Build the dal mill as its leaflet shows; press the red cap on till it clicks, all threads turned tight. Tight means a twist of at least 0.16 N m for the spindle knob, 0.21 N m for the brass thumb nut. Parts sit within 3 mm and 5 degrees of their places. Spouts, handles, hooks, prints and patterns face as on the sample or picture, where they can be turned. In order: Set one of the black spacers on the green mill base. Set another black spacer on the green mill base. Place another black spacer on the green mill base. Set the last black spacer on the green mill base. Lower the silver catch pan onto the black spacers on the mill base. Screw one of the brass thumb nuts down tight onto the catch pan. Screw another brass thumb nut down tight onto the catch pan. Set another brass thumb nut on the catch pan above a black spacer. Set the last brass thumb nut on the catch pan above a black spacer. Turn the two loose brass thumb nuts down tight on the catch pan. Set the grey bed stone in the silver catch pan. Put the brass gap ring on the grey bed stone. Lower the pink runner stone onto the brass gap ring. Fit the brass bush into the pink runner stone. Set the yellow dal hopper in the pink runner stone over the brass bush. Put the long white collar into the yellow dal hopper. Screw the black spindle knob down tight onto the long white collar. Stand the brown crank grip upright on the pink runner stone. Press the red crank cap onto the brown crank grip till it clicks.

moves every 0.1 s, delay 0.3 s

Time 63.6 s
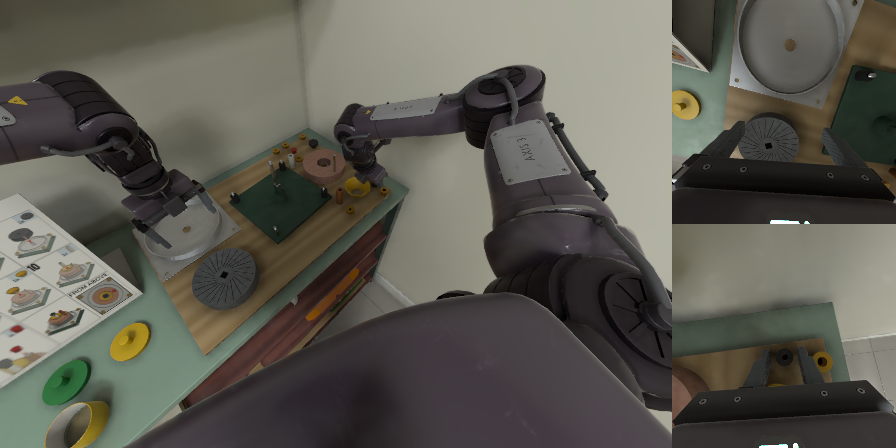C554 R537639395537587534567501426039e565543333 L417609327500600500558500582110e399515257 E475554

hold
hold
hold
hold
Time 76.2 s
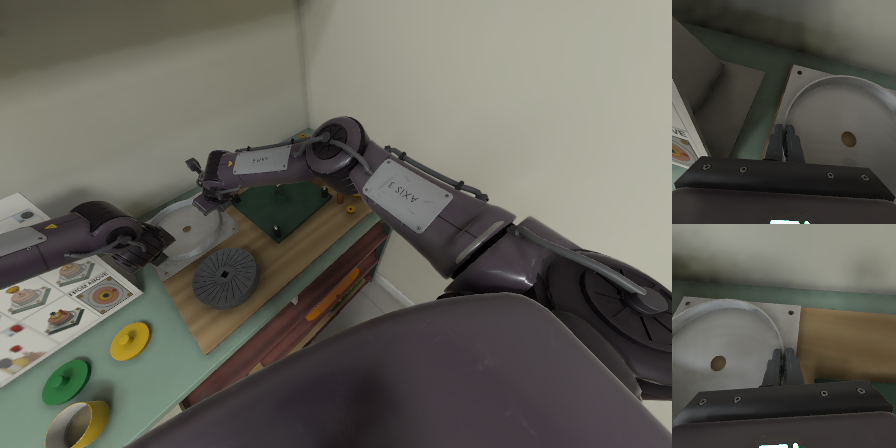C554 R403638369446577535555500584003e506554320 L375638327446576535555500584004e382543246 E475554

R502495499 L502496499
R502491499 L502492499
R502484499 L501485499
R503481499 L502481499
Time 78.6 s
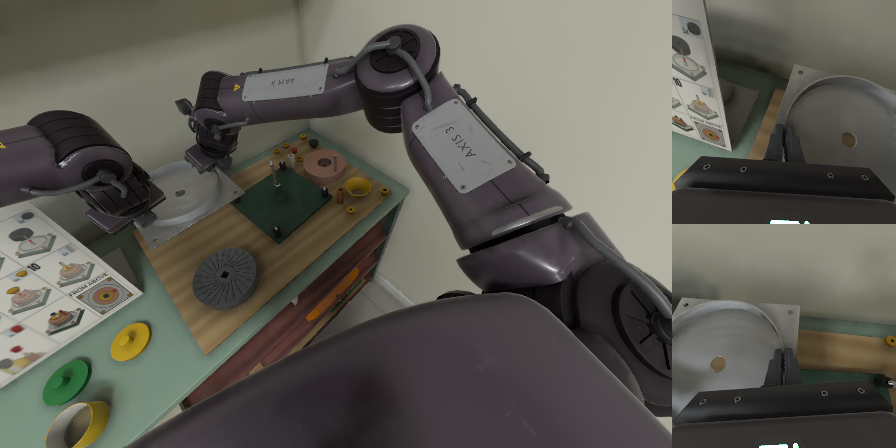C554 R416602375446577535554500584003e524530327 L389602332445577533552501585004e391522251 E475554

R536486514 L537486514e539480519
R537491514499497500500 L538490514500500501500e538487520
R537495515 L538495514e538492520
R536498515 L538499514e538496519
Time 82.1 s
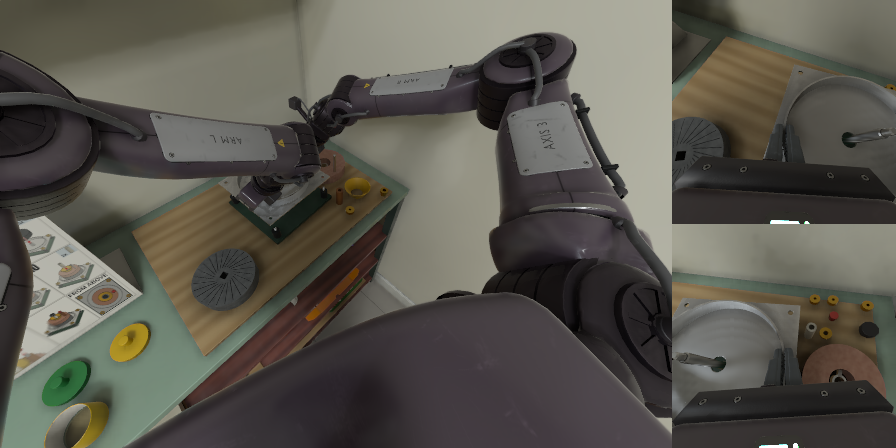C554 R468615398445577532550500587003e564534332 L444615353444577530548500588004e446521282 E475554

hold
hold
hold
hold
R500498498 L500499499
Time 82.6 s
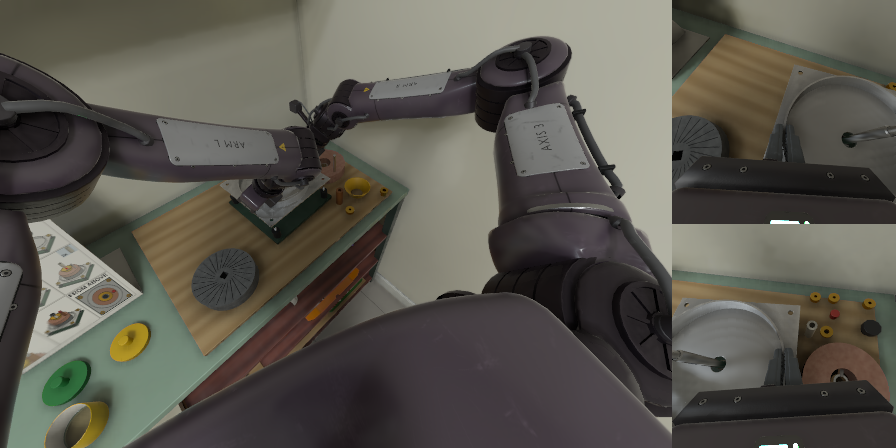C554 R469616398445577532550500587003e564535332 L444617353444577530548501588004e446522282 E475554

R500500498 L499500499
R499502497 L499502498e497508503
R500503497 L499503498e495511504
R500504498 L500505498
R500506498 L500507498
R500505498 L500506498
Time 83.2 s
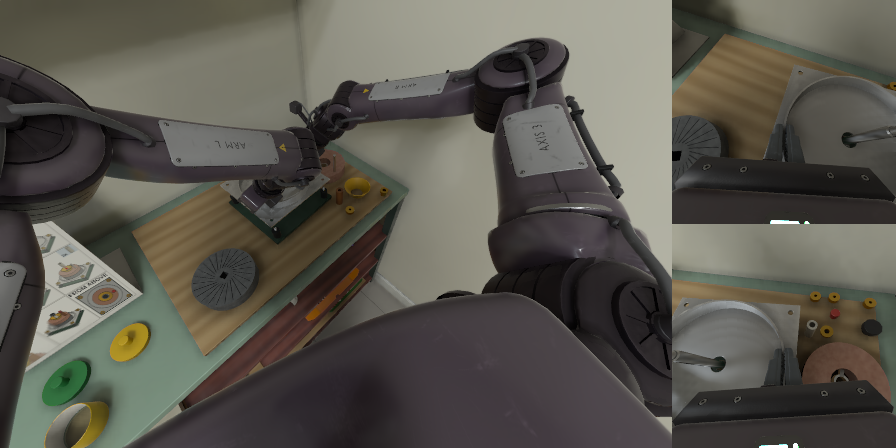C554 R468617398445577532550500587003e564536332 L444617353444577530548501588004e445524283 E475554

R501503497 L500504498
hold
R500499497
hold
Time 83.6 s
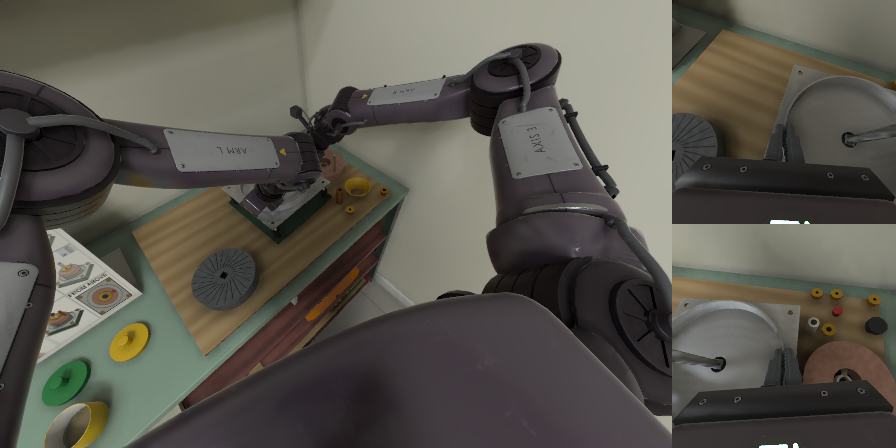C554 R468620398445577532550500587003e563537332 L444620353444577530548500588004e445526284 E475554

L499498499
R500497498
hold
hold
hold
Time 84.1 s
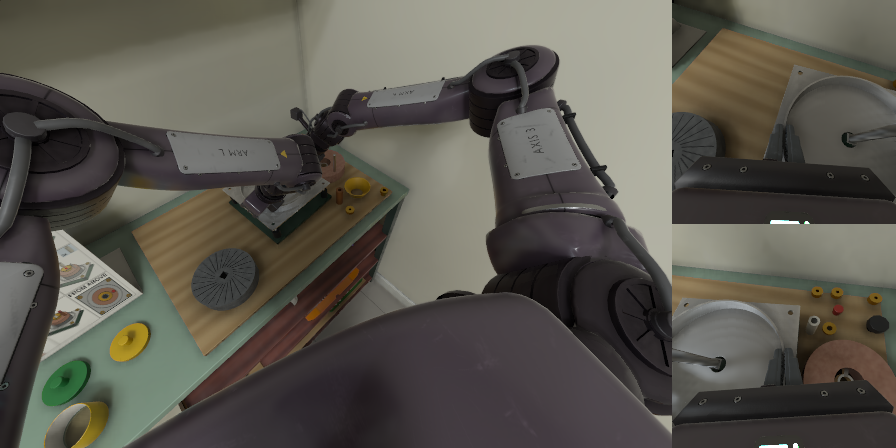C554 R469621398445577532550500587003e563538332 L444621353444577530548501588004e445527284 E475554

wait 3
R500499497 L500499498
R500500497 L500501498
R500502497500497500500 L500502498
R500503497 L500503498e498509503
R500504497 L500505498e495513504
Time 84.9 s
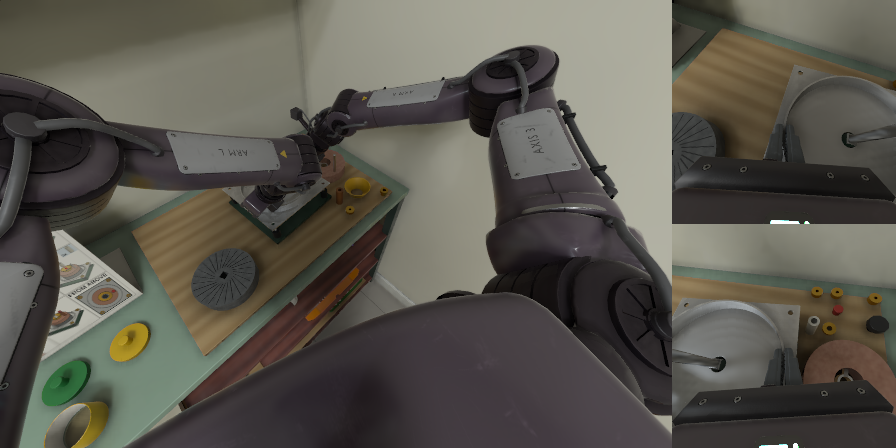C554 R469622398445577532550500587003e563538333 L444622353444577530548500588004e445527284 E475554

R500506497 L499507499
R500506498 L499507499
R500506497 L500506498
R501504497 L500505498
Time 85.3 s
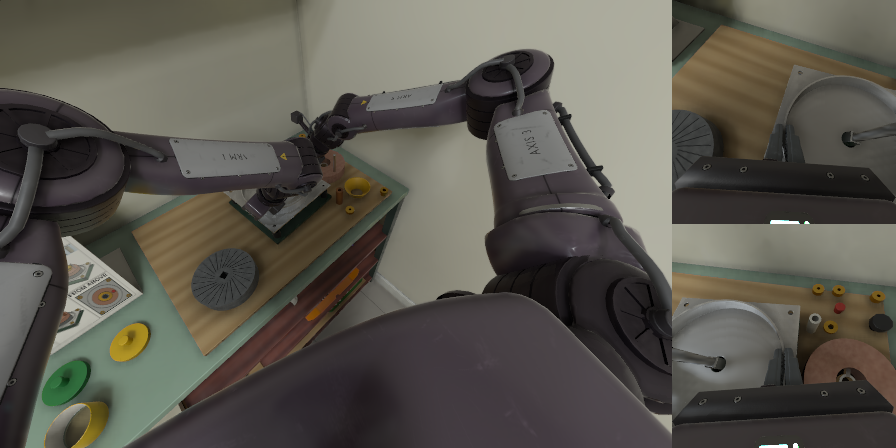C554 R468624398445577532549499587003e563539333 L444624353444577530548501588004e444530285 E475554

R501503497 L500504498
R500501497
hold
hold
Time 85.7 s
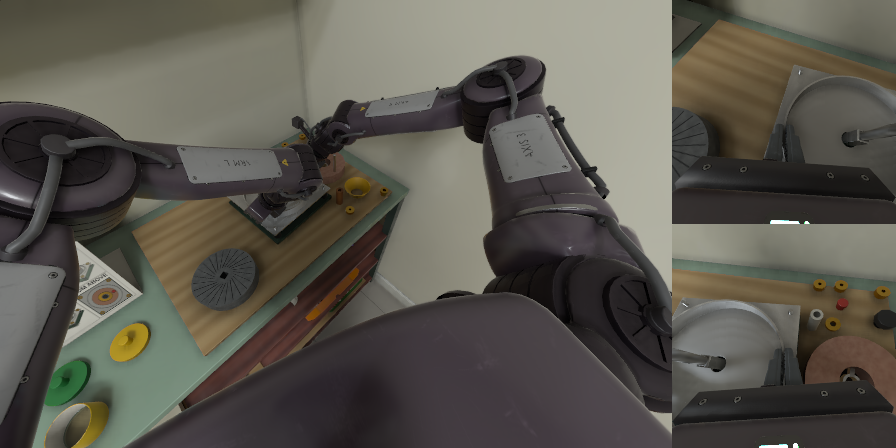C554 R469628398445577532550500587003e562541333 L444628353444577530548500588004e444533285 E475554

R500498498500499500512 L499500499501501500511
hold
L500500499500501500500
hold
R500500498
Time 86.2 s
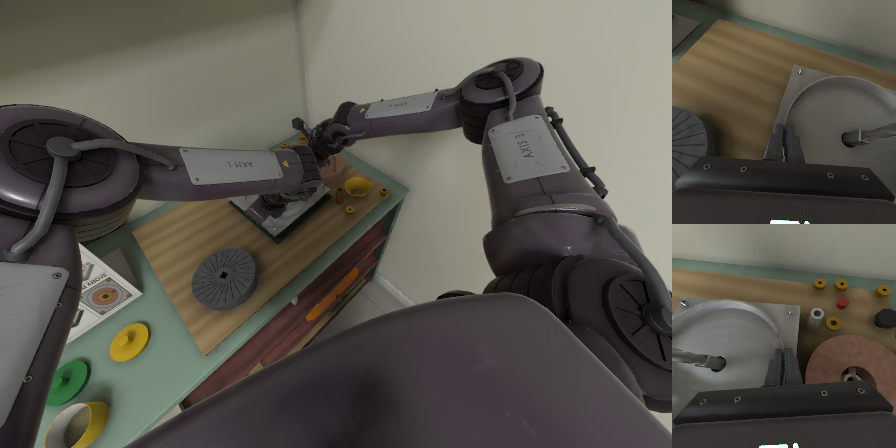C554 R469628398445577532550499587003e562541333 L444628353443576531548500588004e444533286 E475554

L500499498
hold
hold
hold
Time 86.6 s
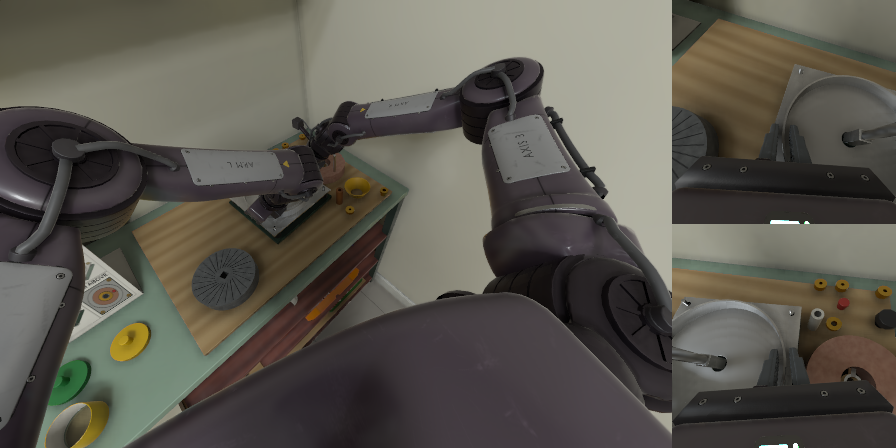C554 R468628398444577532549500587015e562541333 L444628354443576531548501588015e444533286 E475554

hold
hold
R498498498 L498499498
L497499497
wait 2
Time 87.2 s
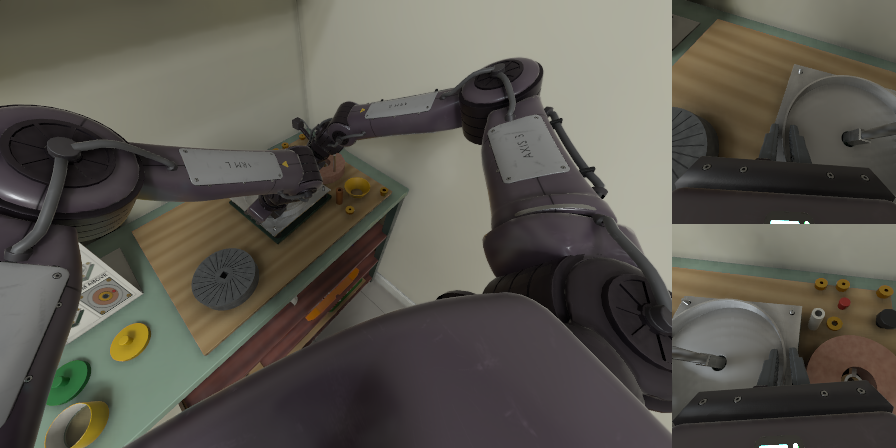C554 R468628398444577531549500587015e562541333 L444628353443576531549501587015e444533286 E475554

R500499499 L500499499
hold
R500494498 L500494498
R500487498 L499487497
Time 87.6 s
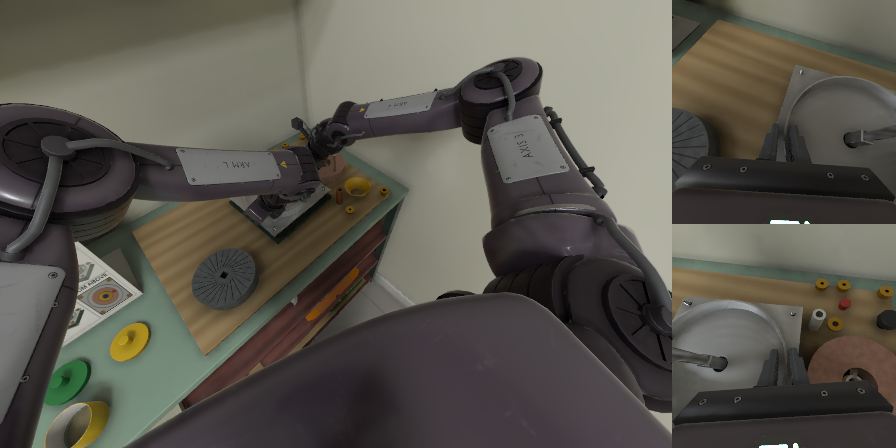C554 R468628398444577531549500587015e562541334 L443628353443576531549500587015e443533286 E475554

R501480498498503498500 L498477494499501498500
R505478496496506494537 L496470489498502496500
R512481490495508491500 L490471475498503495500
R520488484494510490500 L485477462498504495500e465468479
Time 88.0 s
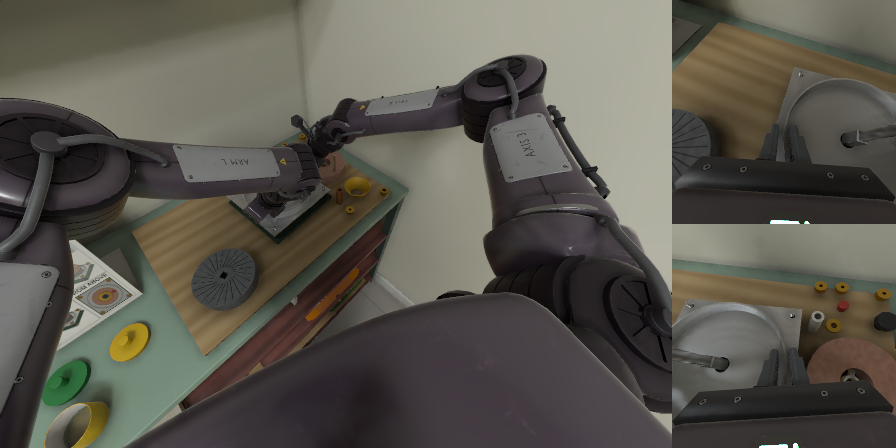C554 R468625398444577531549500587015e562540333 L443626353443576531549501587015e443531285 E475554

R529495477493511489500e503484496 L482483456497504495500e468466474
R537500472492511490500e509487495 L482487454497503495500e467474472
R541505470491511490500e512492495 L484491456497503496500e466483473
R540507470490511490500e509496497 L486493461497503496500
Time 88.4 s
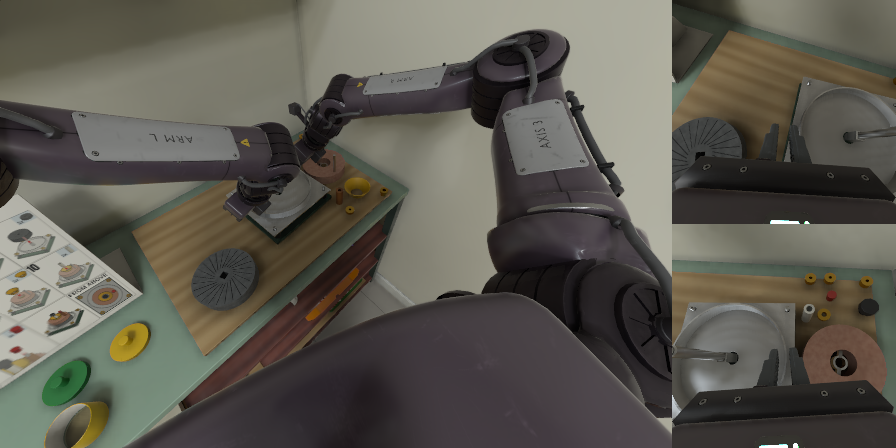C554 R474618394457585531559500581015e563533332 L440614343450581531553500585015e430518278 E475554

R538508471490511490500e508496497 L489495473497502497500
R538509470490511491500 L492497483498501498500
R538510470490511492500e514508498 L496498491
R538511470490511492500e513511499
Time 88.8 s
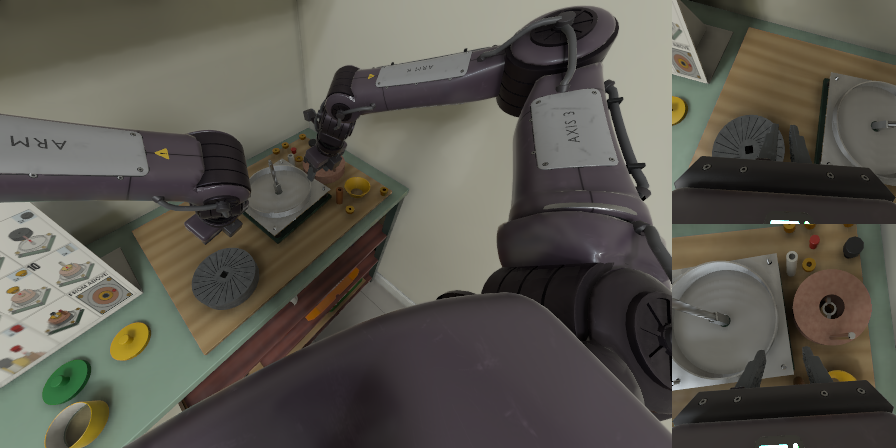C554 R493620381478595524573500568052e570527329 L432609324458586530557499582015e413507264 E475554

R531514475489511492500
R520515482489510493500
R510513489492507495500
R503509495495505497500
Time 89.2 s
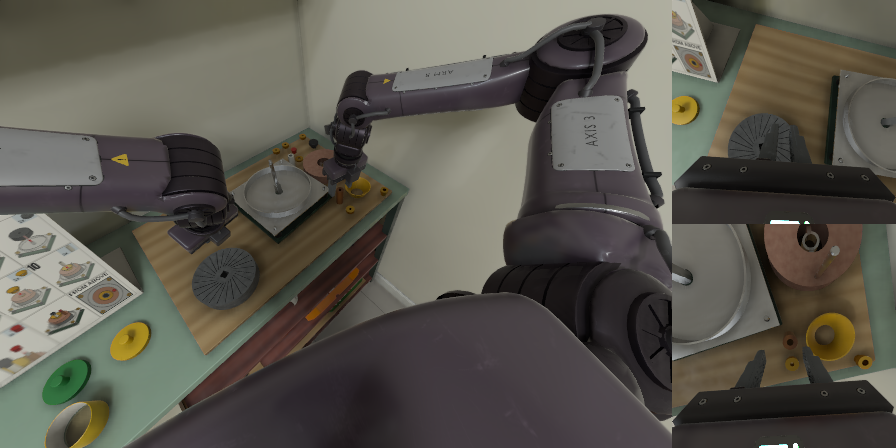C554 R508624369491599513583500556052e576530328 L430608321459587529558500581015e411507262 E475554

R501505497497503498500
hold
hold
hold
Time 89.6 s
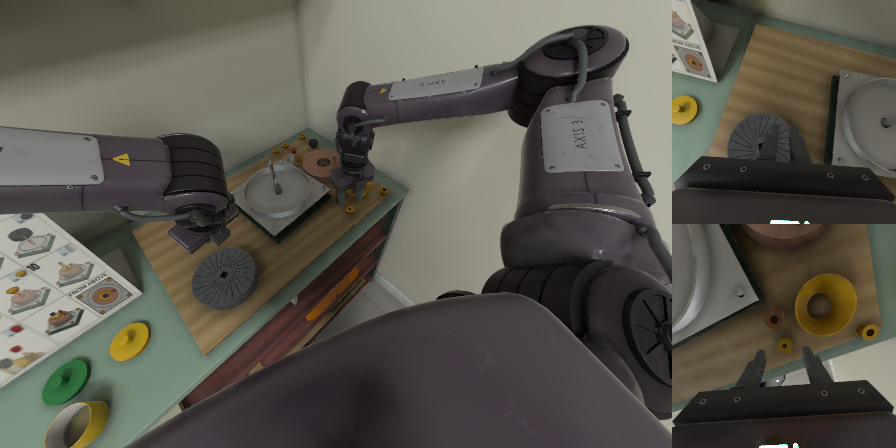C554 R513630364499600501589500546052e574532329 L430608321459587529558500582015e411507262 E475554

hold
hold
hold
R499503499
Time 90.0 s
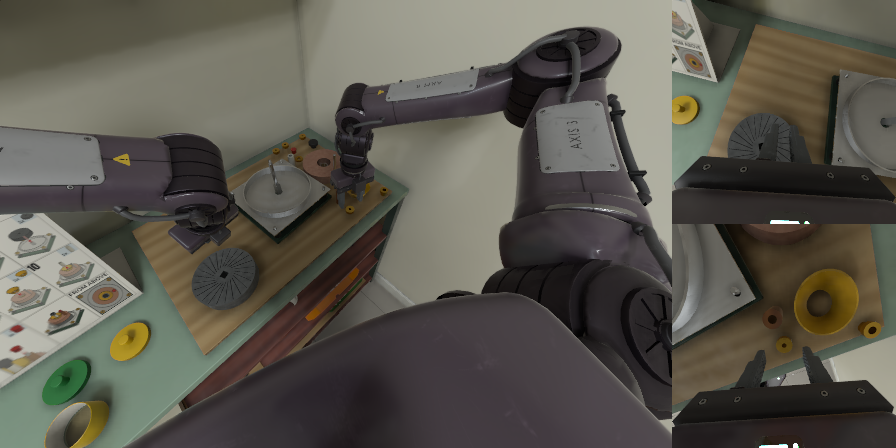C554 R513630364500600500589500545052e573532330 L430608321459586529558500582015e411507262 E475554

R499508499
R499516498
R500520498
R500517499
R500511499
R500505498
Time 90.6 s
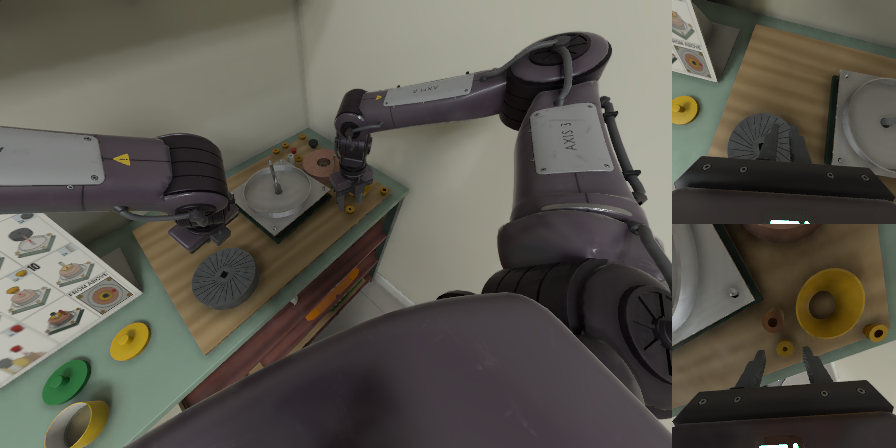C554 R513634364500600500589500545052e572534330 L430608321459586529558500582015e411507262 E475554

hold
hold
R499498499500500500460
R499499499500500500460
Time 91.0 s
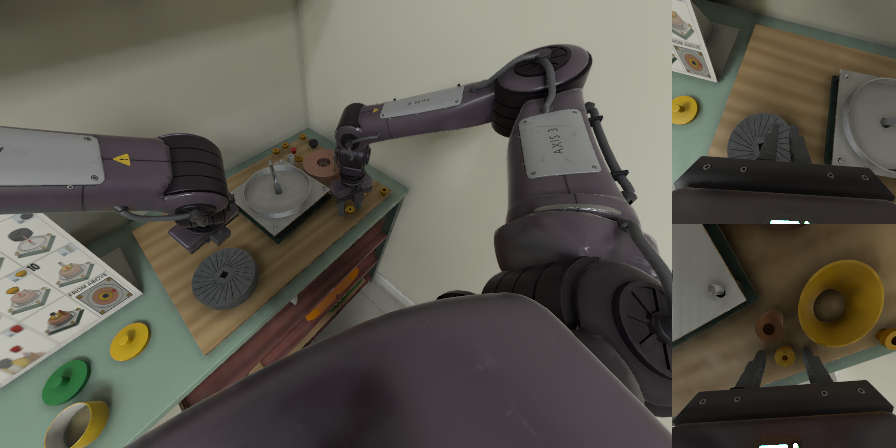C554 R513640364500600500589500545052e571537331 L430608321459586529558500582015e411507262 E475554

R500499499500500500460
hold
hold
R499499499501500500463
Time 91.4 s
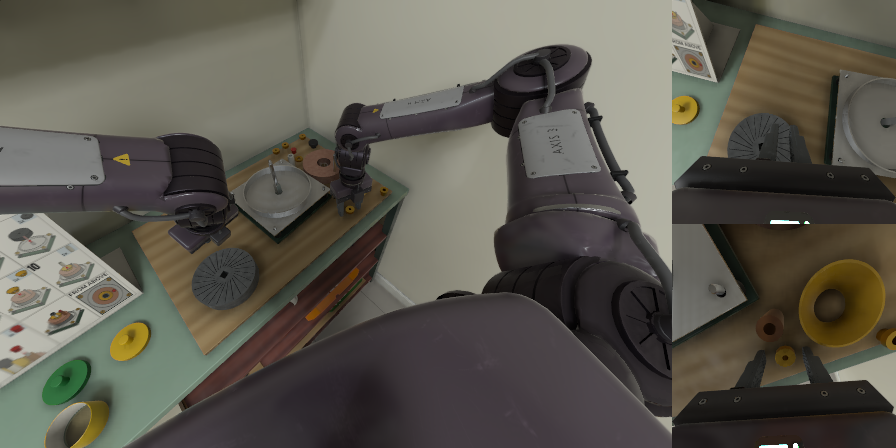C554 R513640364500600500589500545052e571537331 L430608321459586529558500582015e411507262 E475554

hold
hold
R500499498
hold
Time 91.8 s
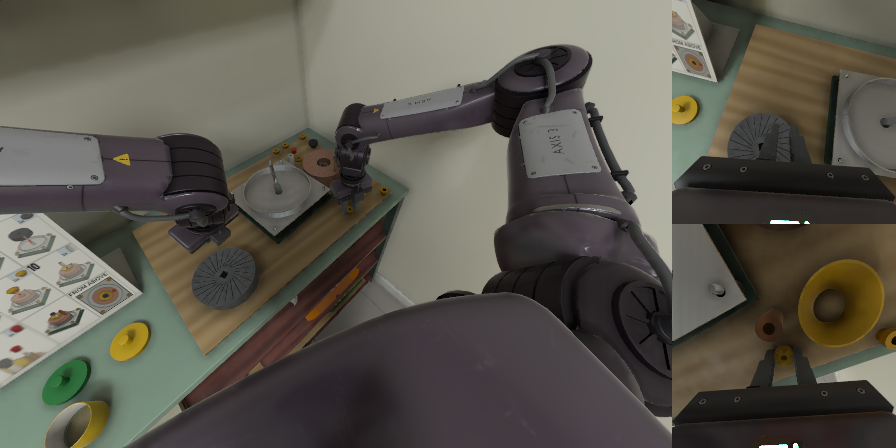C554 R513640364500600500589500545026e571537331 L430608321459586529558500582015e411507262 E475554

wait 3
R500494499500499500500
R500488499500498500500
R498481499500493500500
R497476500500487500500
R495473502500485500500
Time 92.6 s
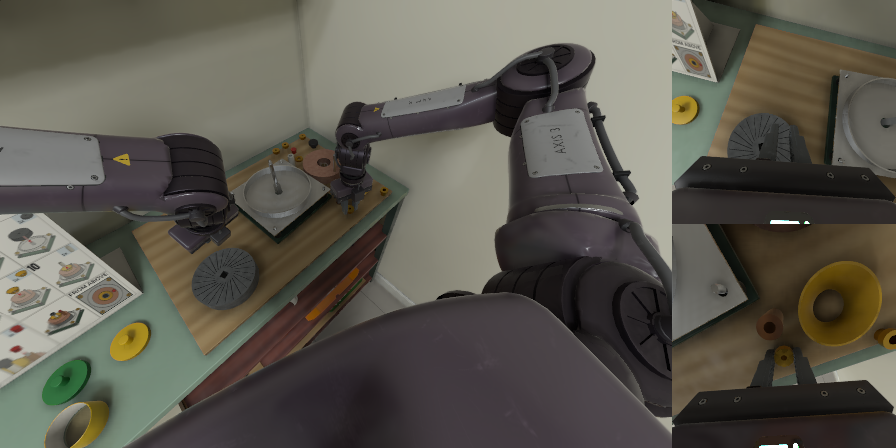C554 R513639364500600500589500546026e572536331 L430608321459586529558500582015e411507262 E475554

R492472504500484500500
R488472506500483499500e483483500
R484475508500484499500e478484501
R482481510500484500500e477488501
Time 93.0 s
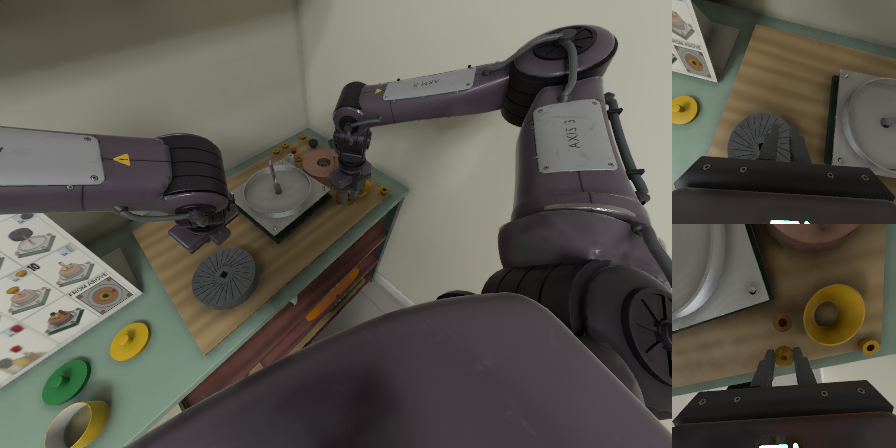C554 R512628365500600500578500562026e572532330 L430608321459586529558500582015e411507262 E475554

R482488511500483500500e475494502
R481495512500483500500
R479501512500484500500
R479505512501485500500
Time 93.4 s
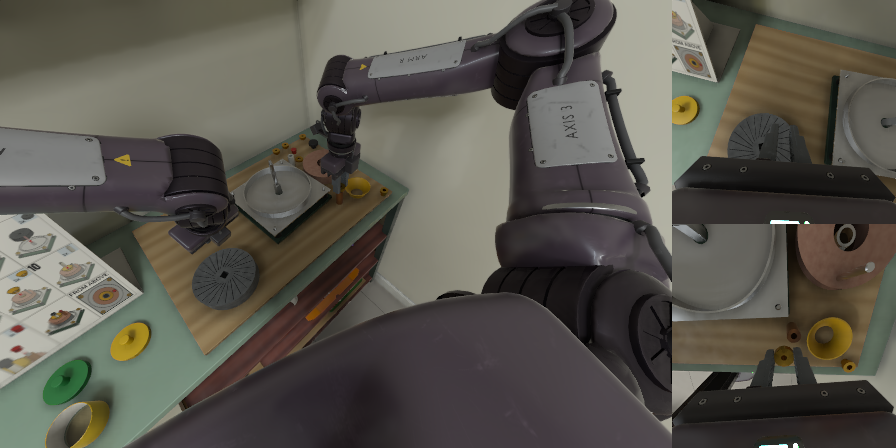C554 R505619370500600500560500580026e565525330 L430608321459586529558500582015e412507263 E475554

R480507512501487500500
R485506509500490500500
R491504504500494500500
R497501501
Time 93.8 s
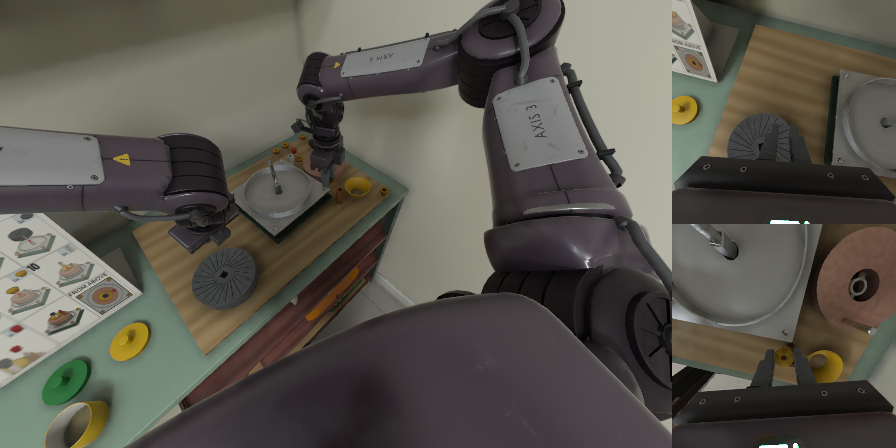C554 R495621377500600500536500593026e550526331 L430608321459586529558500582015e412507262 E475554

hold
hold
hold
L500500499
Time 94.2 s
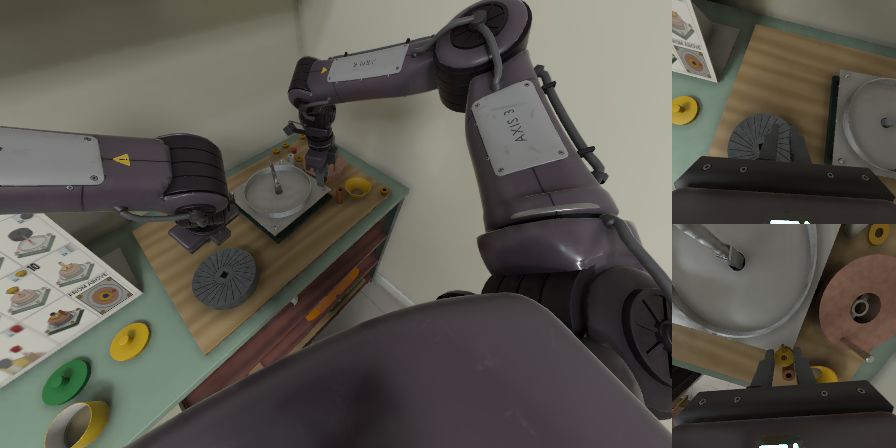C554 R492622378500600500531500595026e547527331 L431608321459586529558500582015e412507262 E475554

hold
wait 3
R500502498
R500504499
R500505499e498510503
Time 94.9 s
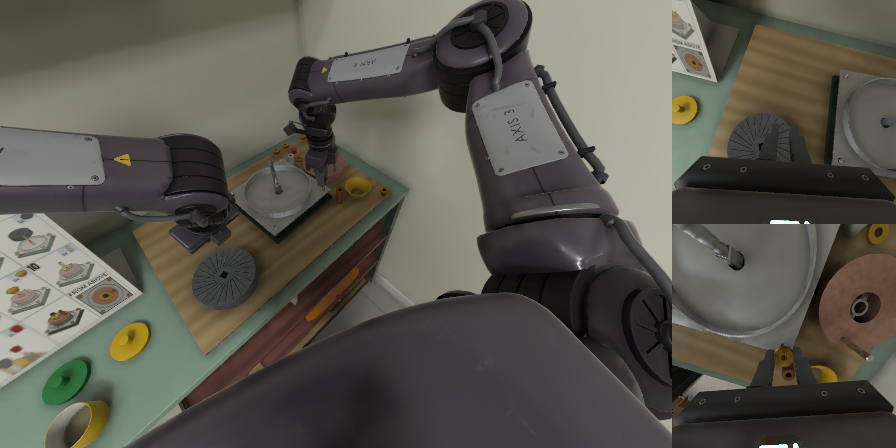C554 R492622378500600500531500595026e547527331 L431608321459586529558500582015e412507262 E475554

R500504499e499511503
R501504498
R501503498
R500503498
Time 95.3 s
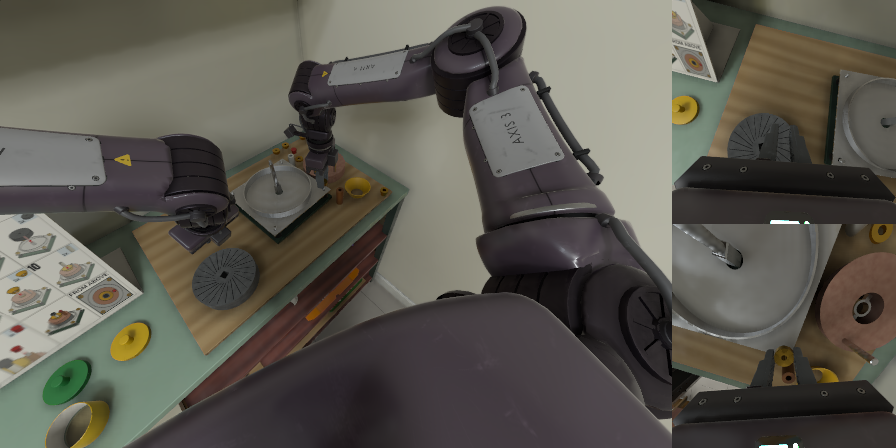C554 R492625378500600500531500595026e547530332 L431609321459586529558500582015e412507262 E475554

R500503498
R500503499
R500503499
hold
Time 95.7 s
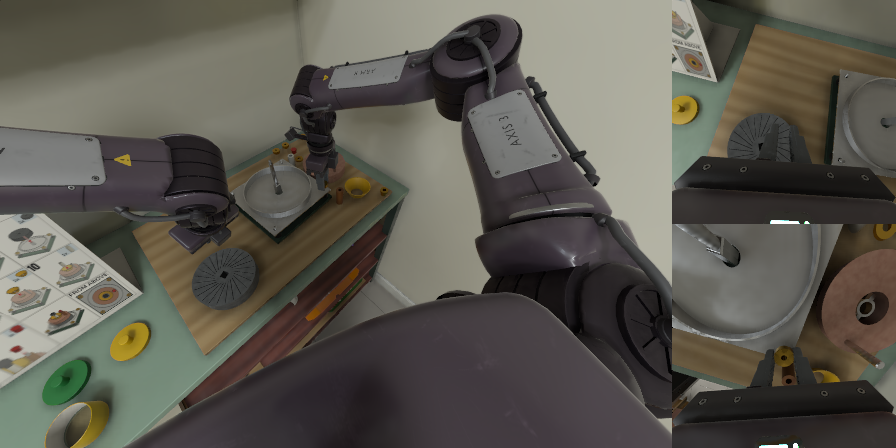C554 R493626378500600500531500595026e547531333 L431608321459586529558500582015e412507262 E475554

hold
hold
R500499498500505500500
R500499498500514500500
R500499498500529500500
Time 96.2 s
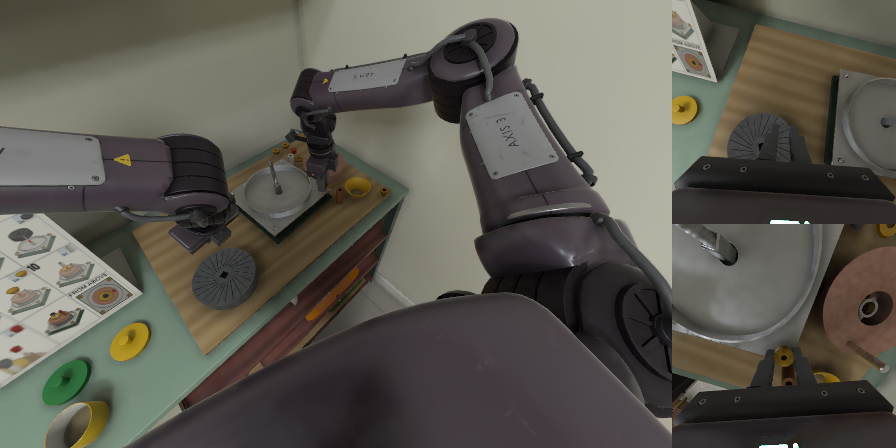C554 R493627378500600500531500595026e547531333 L431608321459586529558500582015e412507262 E475554

R500499498500542500500
R500499498501548500500
R499499498501549500500
R499499498500549500500e497507501
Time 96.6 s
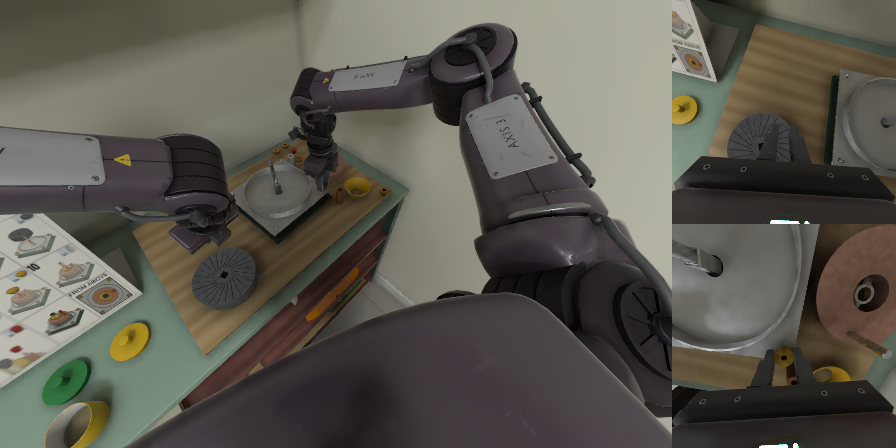C554 R493627378500600500560500580026e548534333 L431608321459587529558500582015e412507262 E475554

R499499498500549500500e496502500
R499499498500549500500e496501500
R499499498500549500500e496502500
R499499498500549500500e494501500
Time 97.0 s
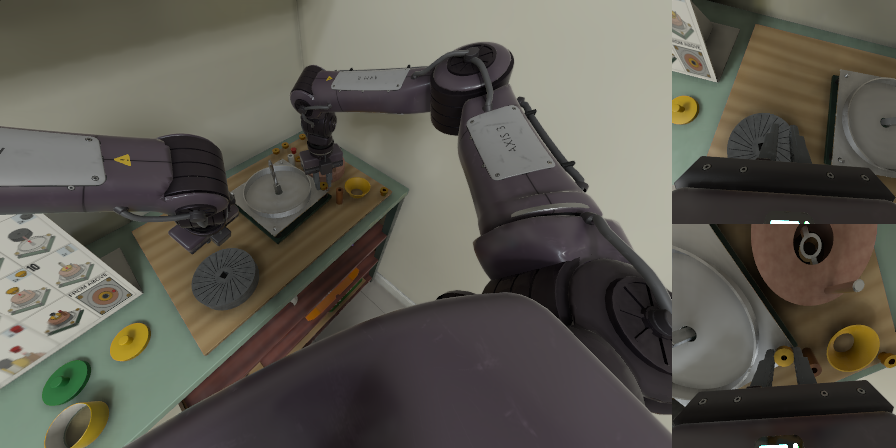C554 R493628378500600500597500526026e549537334 L431608321459586529558500582015e412507262 E475554

R499499498500549500500e496502500
R499499498500549500500e495501500
R499499498500550500500
R499499498500550500500e495501500
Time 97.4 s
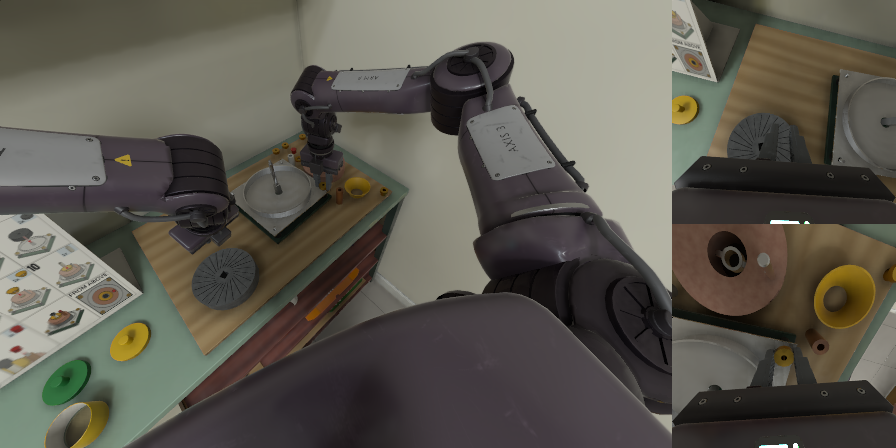C554 R493628378500600500588500452026e549537334 L431608321459586529558500582015e412507262 E475554

R499499498500549500500
R499499498500549500500e495501500
R499499498500550500500e494500500
R498499498500549500500e494500500
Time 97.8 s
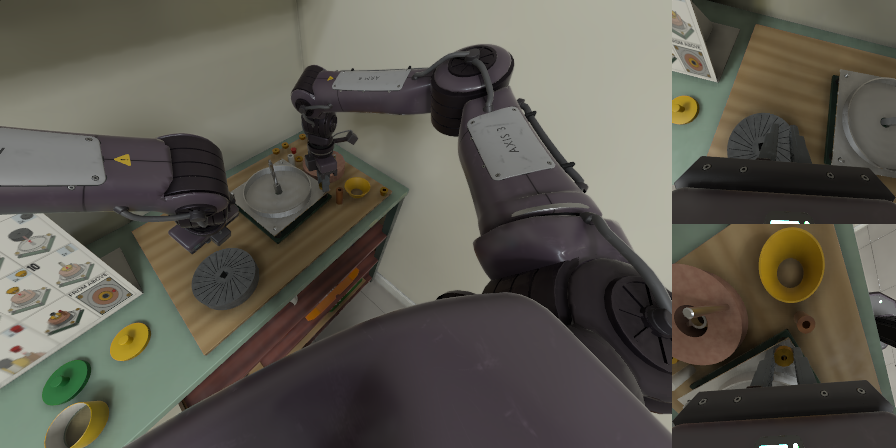C554 R493628378500600500530500405026e549537334 L430608321459586529558500582015e411507262 E475554

R498499499500549500500e495502500
R499499499500549500500e495502500
R499499499500550500500e496502500
R499499499500550500500e496501500
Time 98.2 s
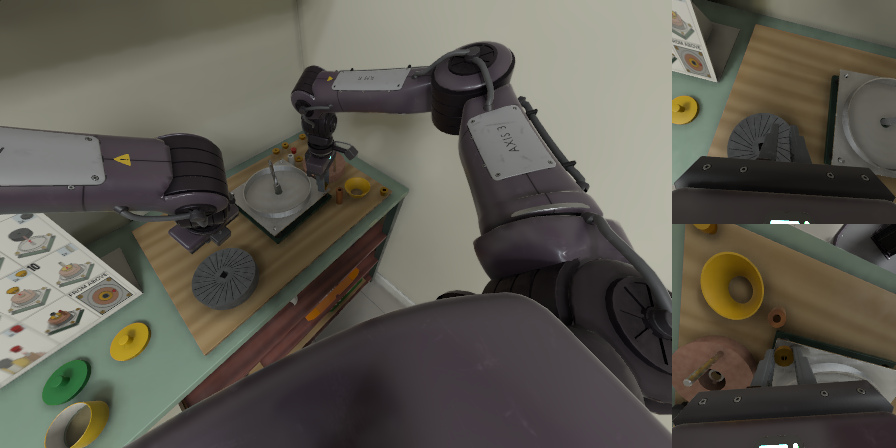C554 R493628378500600500457500410026e549537334 L430608321459586529558500582015e411507262 E475554

R499499499500547500512
R499499499500534500500
R499499499500519500500
R499499499500509500500
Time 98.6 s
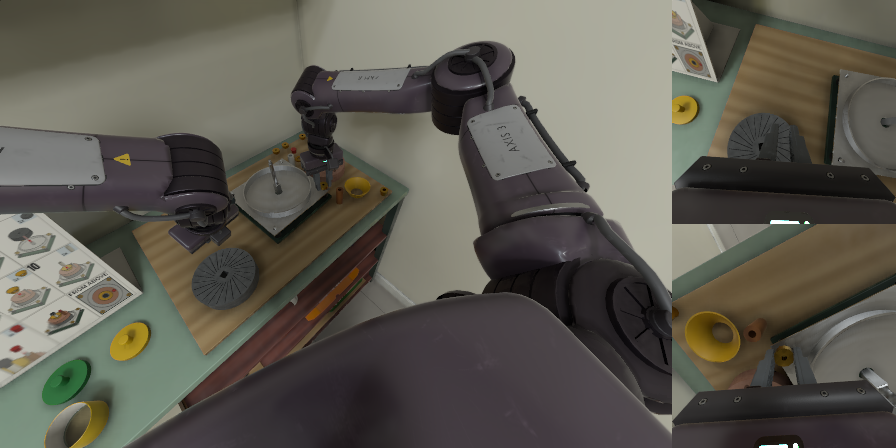C554 R493628378500600500406500465026e549537334 L430608321459586529558500582015e412507262 E475554

hold
hold
hold
hold
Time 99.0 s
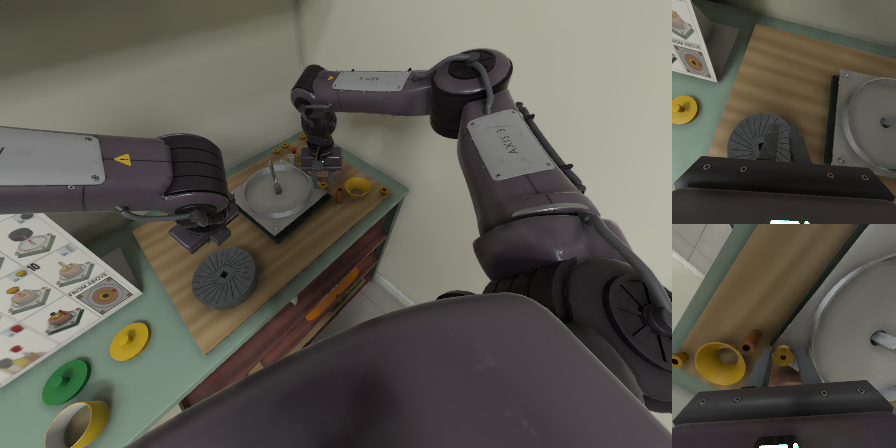C554 R492627378500600500400500500038e549539334 L431608321459586529558500582015e412507262 E475554

hold
hold
R500499498500494500500
R500499498500485500500
R500499499500470500500e492494499
